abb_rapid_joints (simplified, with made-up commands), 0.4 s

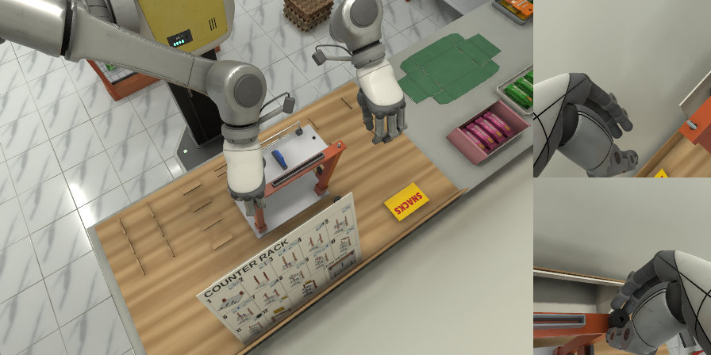R joints 130 46 -122 118 83 -65 124, 646 -113 1133, 1 0 -100, 86 -52 1, 24, tips 15 30 134, 25 68 136, 7 71 136, -11 46 61. L joints 118 69 -121 126 40 -49 93, 673 183 1152, 30 8 -95, -94 23 -27, 24, tips 15 -30 134, 25 -70 135, 7 -70 136, -12 -71 132. Torso joints 732. Base. Camera 832 -191 1701, -33 19 -92, 54 84 -2
T_ROB_R: MoveAbsJ [129.7,45.9,-122.3,117.6,82.7,-65.4,123.7], v10, fine, tool0;
T_ROB_R: g_MoveTo 23.8;
T_ROB_R: Set_thumb [15.1,29.8,134.4];
T_ROB_R: Set_index [25.4,68.2,135.5];
T_ROB_R: Set_middle [7.2,71.5,136.1];
T_ROB_R: Set_ring [-10.7,46.1,60.8];
T_ROB_L: MoveAbsJ [118.4,68.7,-121.0,125.7,39.8,-49.0,93.0], v10, fine, tool0;
T_ROB_L: g_MoveTo 24.0;
T_ROB_L: Set_thumb [15.2,-30.2,133.9];
T_ROB_L: Set_index [25.0,-70.3,135.5];
T_ROB_L: Set_middle [6.8,-70.4,135.5];
T_ROB_L: Set_ring [-11.6,-71.1,131.7];
Set_torso [731.7];
Set_base [0.0,0.0,0.0];

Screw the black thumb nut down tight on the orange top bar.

T_ROB_R: MoveAbsJ [128.6,49.1,-122.1,119.8,77.3,-61.3,117.9], v40, fine, tool0;
T_ROB_R: g_MoveTo 32.7;
T_ROB_R: Set_thumb [14.0,26.2,134.4];
T_ROB_R: Set_index [25.4,75.1,135.5];
T_ROB_R: Set_middle [7.1,75.0,135.1];
T_ROB_R: Set_ring [-10.6,44.8,67.2];
T_ROB_L: Set_thumb [15.6,-30.2,133.9];
T_ROB_L: Set_index [25.2,-70.1,135.8];
T_ROB_L: Set_middle [6.8,-70.6,135.6];
